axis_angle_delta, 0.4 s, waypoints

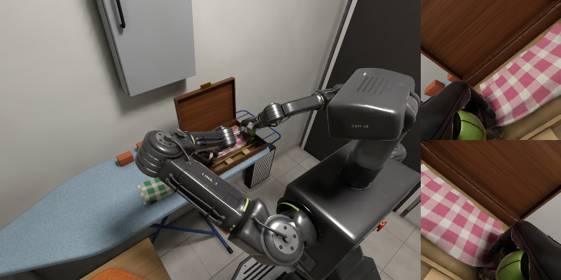R 493 -127 909, 0 0 -100, 100 1 0, 7, tips 14 31 125, 15 63 125, 7 44 73, -10 41 63, -22 40 57. L 490 81 909, 1 1 -100, -100 -2 -1, 7, tips 15 -31 124, 15 -63 126, 6 -43 73, -10 -40 65, -21 -39 58. Base. Camera -69 456 1626, 61 -41 -67, -57 -82 -1

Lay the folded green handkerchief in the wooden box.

right position: 0.0 0.0 1.1; gripper: 1.6; thumb: 0.1 -0.6 -0.1; index: 0.0 0.6 0.0; middle: 0.0 0.0 0.2; ring: 0.0 0.0 0.3; little: 0.0 0.0 0.1
left position: 0.0 0.0 1.1; gripper: 1.6; thumb: 0.0 0.6 0.0; index: 0.0 -0.5 0.0; middle: 0.0 0.0 0.1; ring: 0.0 0.0 0.2; little: 0.0 0.0 0.2
base: 0.0 0.0 0.0
